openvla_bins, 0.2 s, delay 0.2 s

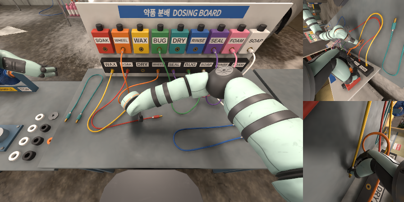R -58 -25 608, 51 -16 85, -85 -20 48, 6, tips 14 35 103, 15 53 93, 3 53 106. L -347 -111 391, -1 -31 95, -94 -31 -11, 0, tips 15 -31 91, 15 -47 92, 5 -37 63. Base. Head 0 45. Camera 1327, 0 -58 -81

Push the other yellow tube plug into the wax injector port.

134 127 108 128 125 123 0 128 128 128 128 128 128 128 128 128 128 128 128 128 128 128 0 128 128 128 128 128 128 128 128 128 128 128 128 128 128
